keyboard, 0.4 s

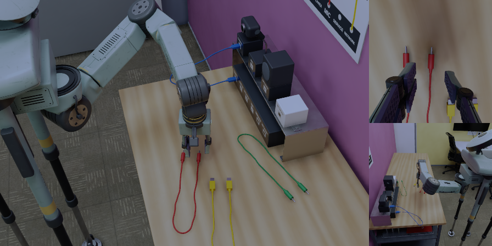R -26 1013 900, 1 99 11, 100 0 -6, 42. Base. Camera 1081, -4 71 70, 100 6 0

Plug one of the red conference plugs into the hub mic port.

> a1 f13 e1 x10
